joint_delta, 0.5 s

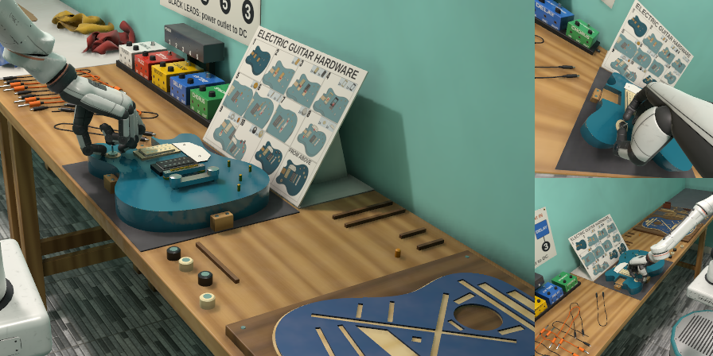R joints -60 5 123 -69 59 89, 421 357 849, 7 -1 -100, 98 -17 7, 9, tips 24 45 155, 25 88 157, 9 62 105, -14 57 94, -30 55 85. Torso joints 381. Base. Camera 3 -1236 1520, 40 82 -41, 90 -43 2

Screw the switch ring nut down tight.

R500500500500500500492t500504500i501492500m500500500r500500500l500500500 B500500500
